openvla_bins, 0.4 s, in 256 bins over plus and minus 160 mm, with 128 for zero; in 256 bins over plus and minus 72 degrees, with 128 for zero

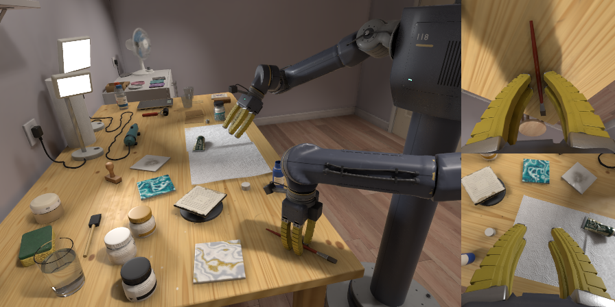R 1 -83 1043, -55 82 16, -35 -40 85, 45. L 173 235 713, 6 89 45, 64 -38 67, 21. Camera 543, -6 -89 -45

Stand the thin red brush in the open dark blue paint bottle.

128 128 128 128 128 128 101 129 131 129 128 127 128 26
